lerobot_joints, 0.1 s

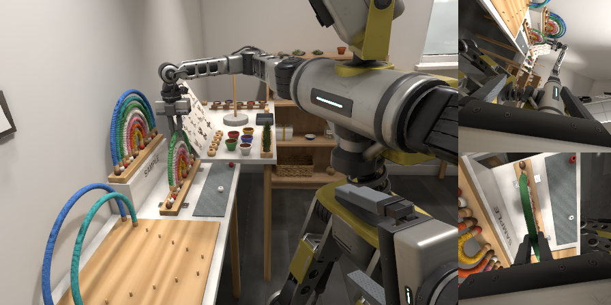R joints 82 99 -83 98 -89 88 -62, 313 -542 216, 0 0 -100, -88 48 0, 15. L joints 119 108 -122 125 -25 76 -170, 249 233 329, -9 -96 -25, 7 -26 96, 110. Torso joints 433. Base. Camera 488 456 587, -31 -85 -42, -93 37 -5
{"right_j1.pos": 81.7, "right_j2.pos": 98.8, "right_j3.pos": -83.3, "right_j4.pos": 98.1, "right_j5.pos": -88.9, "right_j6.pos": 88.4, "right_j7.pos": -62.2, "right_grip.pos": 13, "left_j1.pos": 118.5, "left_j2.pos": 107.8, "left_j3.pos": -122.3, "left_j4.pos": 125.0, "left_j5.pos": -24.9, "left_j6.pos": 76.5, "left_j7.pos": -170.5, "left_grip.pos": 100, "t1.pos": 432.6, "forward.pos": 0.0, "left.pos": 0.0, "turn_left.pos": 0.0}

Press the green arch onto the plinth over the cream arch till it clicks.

{"right_j1.pos": 81.7, "right_j2.pos": 98.8, "right_j3.pos": -83.3, "right_j4.pos": 98.1, "right_j5.pos": -88.9, "right_j6.pos": 88.3, "right_j7.pos": -62.3, "right_grip.pos": 0, "left_j1.pos": 118.5, "left_j2.pos": 107.8, "left_j3.pos": -122.4, "left_j4.pos": 125.0, "left_j5.pos": -24.9, "left_j6.pos": 76.5, "left_j7.pos": -170.6, "left_grip.pos": 100, "t1.pos": 432.8, "forward.pos": 0.1, "left.pos": 0.0, "turn_left.pos": 0.0}
